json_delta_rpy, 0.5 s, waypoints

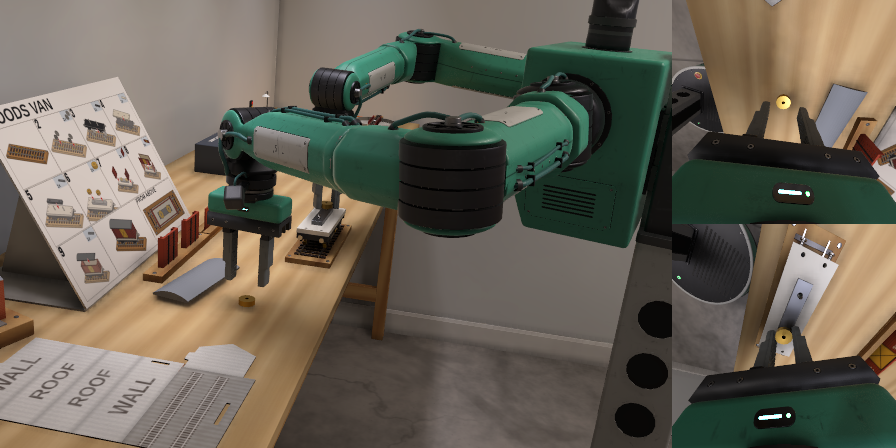R 471 170 76, 0 -1 -100, 67 74 -1, 24. L 421 497 51, 0 -1 -100, 98 18 0, 41. Base. Camera -123 1309 463, 42 -85 -32, -88 -47 8

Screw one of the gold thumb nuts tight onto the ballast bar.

{"right": {"position": {"x": 0.0, "y": 0.7, "z": -0.1}, "rotation": {"roll": 0.1, "pitch": 0.0, "yaw": -32.0}, "grip": 0.17}, "left": {"position": {"x": -0.2, "y": 0.1, "z": -0.1}}}
